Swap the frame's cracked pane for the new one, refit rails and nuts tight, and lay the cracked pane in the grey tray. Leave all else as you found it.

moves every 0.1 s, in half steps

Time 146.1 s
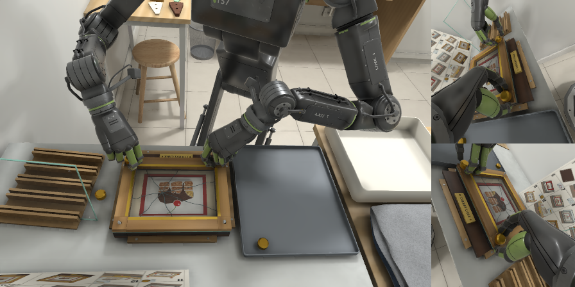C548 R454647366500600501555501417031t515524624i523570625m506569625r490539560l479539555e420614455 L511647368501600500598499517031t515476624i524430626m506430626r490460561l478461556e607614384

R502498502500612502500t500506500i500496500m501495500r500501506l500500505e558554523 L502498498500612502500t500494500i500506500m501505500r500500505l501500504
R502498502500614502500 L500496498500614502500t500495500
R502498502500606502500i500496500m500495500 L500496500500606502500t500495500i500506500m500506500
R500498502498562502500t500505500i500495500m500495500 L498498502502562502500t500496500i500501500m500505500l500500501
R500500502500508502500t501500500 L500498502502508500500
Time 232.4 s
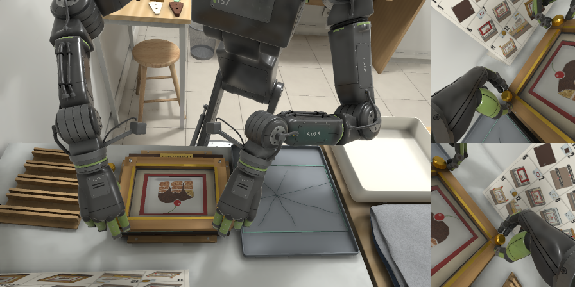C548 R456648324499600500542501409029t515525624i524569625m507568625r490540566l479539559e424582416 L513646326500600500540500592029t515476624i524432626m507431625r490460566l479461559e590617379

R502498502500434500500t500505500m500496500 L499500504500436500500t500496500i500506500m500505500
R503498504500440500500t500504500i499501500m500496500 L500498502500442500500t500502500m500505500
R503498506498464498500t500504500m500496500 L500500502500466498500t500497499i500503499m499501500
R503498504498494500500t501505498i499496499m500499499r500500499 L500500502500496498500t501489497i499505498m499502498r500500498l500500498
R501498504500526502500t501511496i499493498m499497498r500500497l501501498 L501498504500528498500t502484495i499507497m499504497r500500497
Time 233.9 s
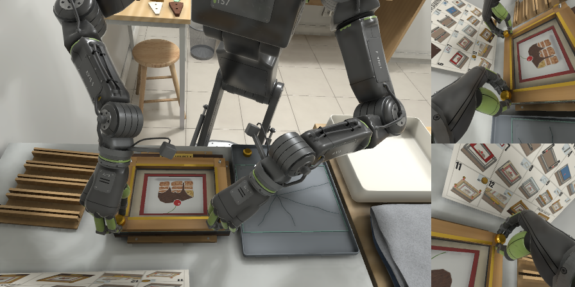C548 R456648324500600500466500406017t514531624i524563625m507562624r490541558l478541552e427582414 L513647326501600501593499536016t516468624i524437625m506438624r490459557l479460552e599606372

R500498502500592500500i499493498e567510458 L500496498498592502500r499499499
R498498502500594500500r499501499 L500496498498594502500
R498498502500594500500t503515495i498492497m500495498r499501499 L498496498500594500500
R498498502500590500500t503514496i499493498m500496499 L498496498500590500500t499487496m500505498r500499500l500499500
R499498504500562500500t501506498i500497499m500498499 L498494500500564502500t499494498i499504499m500502499
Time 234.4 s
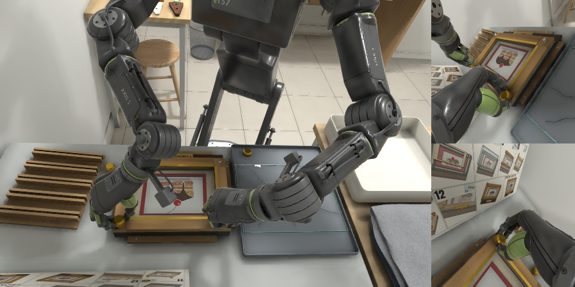C548 R456648324500600499406500465016t514531624i524563625m506561624r490542556l478542551e448585403 L513647325501600500588499453016t515468624i524437625m506438624r490458556l478459551e585599363

Rt500499500i500501500m500501500r501499500 L498494500500524502500t500501500i500499500m500499500r500501500l500501500
R498498502500472500500t500498500i500503500m500503500e471496508 L498496502498474500500t500503500i500498500m500498500r500501500l500501500
R498496502500428500500t500496500i500505500m500505500 L500494502498430498500t500504500i500496500m500496500
R499496504500406500500t501495500i500506500m500506500r500500503l500499501 L501494504500406500500t500504500i500497500m500496500
R499498504500398500500t501495500i500504500m500505501r500499504l500498505e409490544 L499496506500398502500i500498500e554542546
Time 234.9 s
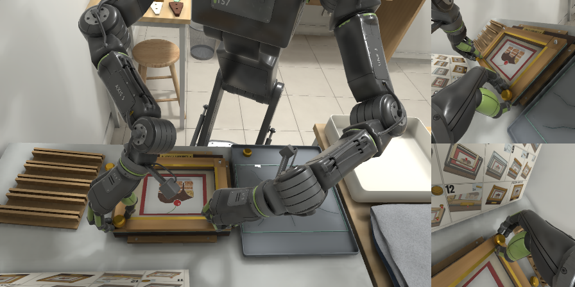C548 R456647324500600500422499437026t514526624i524568625m506566624r491541557l478542551e438584407 L513646325501600500599499484025t515472624i524432625m506433624r490459556l478459551e593601366

R500498502500394500500t501498500r499499507l500499504 L499498504500398502500t500502500i500498500m500498500r500500502l501501502e521572563
R500496502500402498500l500499503 L500498502500404500500t500502501r500499504l501501505e497570560
R500496502500410498500r500499503l501499504e456478525 L500500502500412500500m500498501r500501505
R500496500500418498500r500500502l501499504 L498498502500420500500r500501503
R500496500498428498500r500500502 L501500504500430500500t500501500r500500502l500500502
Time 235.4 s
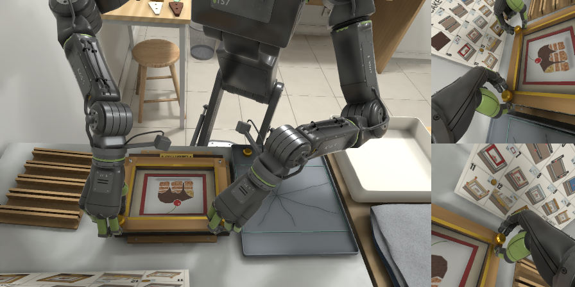C548 R456648324499600501499501400030t515524624i524570625m506569625r490540564l479539558e423579415 L513646325500600500576500565030t515475625i524430625m506430625r490460562l478460556e595616379

R500496500498436498500 L501500504500438500500r500500502
R500496500498442498500r500500501l500500501 L500500502500440500500r500500502l500500502
R500496502498440498500t500508500i500496500m500495500r500500501 L498498502500440498500t500494500i500505500m501505500r500500504l501500503
R501498504500438500500t500509500 L499498504502438498500t500494500r500500503
R500498502500436500500t500503500i500496500m500495500 L499498504502438500500t500495500i500506500m500505500
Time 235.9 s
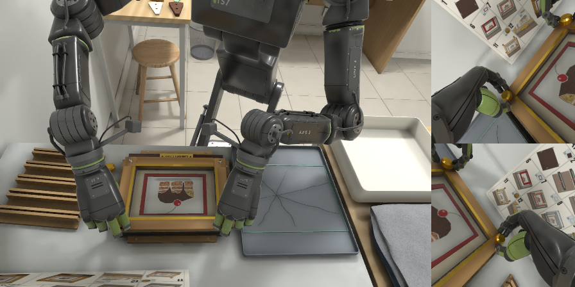C548 R456648324500600500549500413024t515528624i524568625m506567625r490540566l479539560e425582415 L513647326500600500533500594025t515473625i524433626m506433625r490460565l479461559e584623385

R502498502498436500500t500502500i500496500m500495500 L500500502500438500500t500495500i500505500m500505500
R505498503498454500500t500498500i500495500m501500500 L500500502500456498500t500495499i499503499m500502499r500500499l500500499
Rt500499500i499500500m501500500 Lt501489496i499505498m500504497r500500497l500500497
R501498504500514500500t501508498i499499499m500497498r500500499l500500499 L502500502500514498500t502483494i498507497m499507496
R498498502500542502500t501514497i499497499m499494498r500500497l501500497e463488521 L502498500500542500500t503484495r500500497l501500497
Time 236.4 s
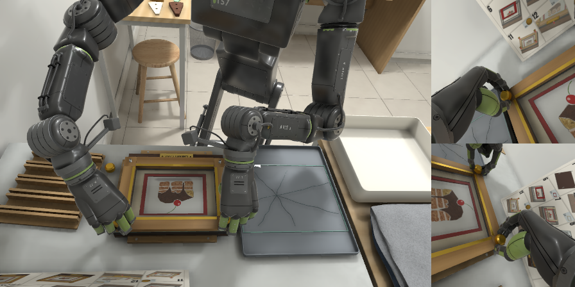C548 R456648323500600500574500433020t515529624i523564625m507563625r490540566l478539559e431584411 L513647326500600500501500600017t515469624i524437625m506437624r490460564l479460558e577625387

R500498502500558502500t501507498i500498499m500496498 L502498500500558500500t502484495i499508498m500507498r500500497
R500498502500562500500t501508498i500496499m500495498r500500497l501501497 L502498500498562500500r500500497l501499498
R500498502500560498500t501509498i499495499m500494498r500500497l501500497 L500496500498562500500r500500497l500500498
R501498504500560498500r500500497l500500498e487498509 L500496500500562502500
R501498504500560500500i499496499r500500497l500500498e497514507 L500498500500560502500r500499497l500500498
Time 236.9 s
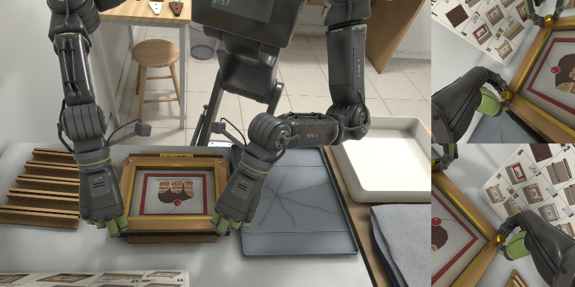C548 R456648324500600500534500406018t515530624i524563625m506563625r490540561l479539555e422579416 L513647326501600500549500587017t516469624i524437625m506437625r490460560l479460555e590620383

R498498502500562500500t501510497r500501497l500500498 L500496500500558500500
R498498502500570500500t501512496i499495498m500493497l500501498 L500496502500568500500
R498498502500580500500t501511496r500501498l500501498 L500498500500580500500t500484495r499499498l500499498
R498498502500588500500t501509498i499496499m499494498 L498496500500586500500
R498498502500596500500m499494498r500501499l500501499 L498496502500592500500
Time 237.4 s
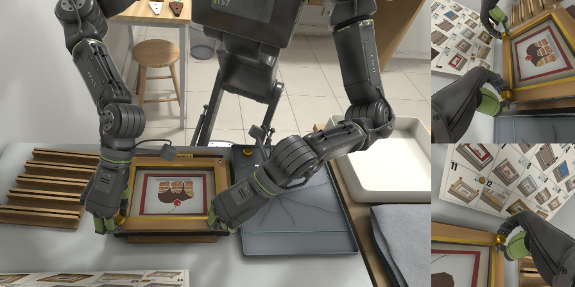C548 R456648324500600500461500408018t515531624i523563625m507563625r490541557l479541552e428583413 L513647325501600500595499531017t516469624i524437625m507438625r490458556l478459552e596611375

R498498502500600502500 L498498502500600500500r500498499l500499499
R499498504500598502500e590504452 L498496502500600500500
R499498504500594500500t501511497m500495498r499501499 L498496502500594500500
R499498504500580500500t501507498i500498499m500497499 L498496502500580500500t500490497i499506498m500504498
R499500506500542502500t500502500i500499500m500499500r501500500 L499496504500544500500t500498500i500501500m500501500r500501500
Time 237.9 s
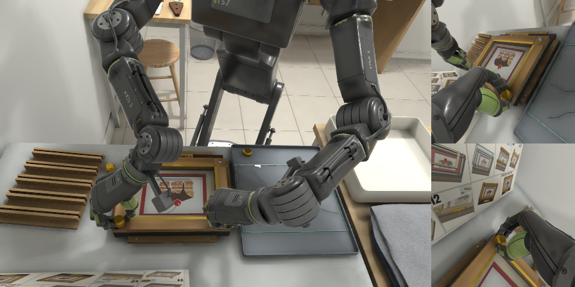C548 R456648323500600499404500471018t515530624i523563625m506563625r490542556l478541551e451584402 L512647325500600500585500447017t516469624i524436625m507437625r490457555l478458551e582601364

R499498506500498502500t500498500i500502500m500502500r501499501 L499496504500498498500t500502500i500499500m500499500
R497498505500450500500t500496500i500504500m500503500 L499496504500450498500t500504500i500497500m500497500
R496498503500416500500t500495500i500505500m500505500e409500536 L501496504500416500500t500505500i500495500m500495500r500500501l500501501
R499496504500400500500i500503500m500504500 L501496506500402500500t499505500i499495500m500495500r500501502
R501496504500394498500m500503500e413486546 L499498506500398500500i499497500r500502506l501502505e534556559
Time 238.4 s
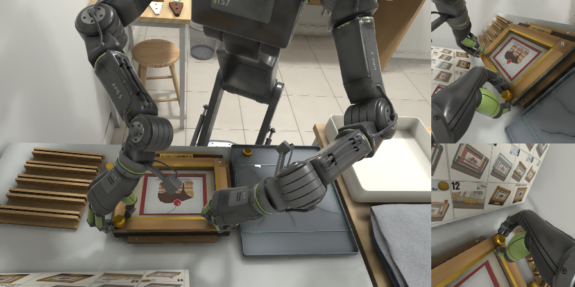C548 R456648324499600500422499438027t515525624i524568625m506567625r491541557l478541551e436584408 L513646325501600500599499484026t516474624i525431626m507433625r490458556l478459551e592606370

R500496502500396498500i500501500r499500503l500499503 L501498504500400502500i499499500r500501504l501501504e508564562
R500496500498406498500m500501500r499499503 L500500502500408502500r500502504l501501506
R500496500498412498500l501497504e465476517 L500498502500416500500i500501500r500500505
R500496500498422498500i500501500r500500505l501499505 L501498504500424500500l500501503
R500494500498434498500r500500505 L499500504500434500500
